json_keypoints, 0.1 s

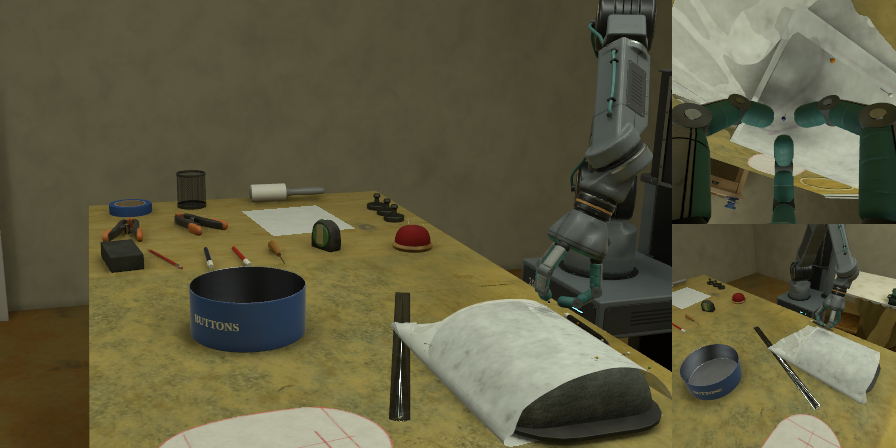R 403 369 90, 40 -1 -92, 0 100 -1, 23, tips 0 -18 133, 16 9 133, -19 11 133. Camera 1079 1446 524, -28 -93 -25, -96 28 1
{"arm": {"points": [354.7, 369.4, 199.9, 402.4, 347.1, 90.0, 402.6, 390.0, 89.7], "thumb": [0.0, -18.3, 132.8], "index": [15.8, 9.3, 132.9], "middle": [-18.8, 10.6, 132.7]}}

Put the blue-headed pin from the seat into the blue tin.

{"arm": {"points": [358.8, 368.0, 189.2, 407.5, 349.0, 79.5, 407.3, 387.3, 79.4], "thumb": [0.0, -18.5, 132.9], "index": [13.7, 8.0, 132.9], "middle": [-15.7, 8.4, 132.7]}}
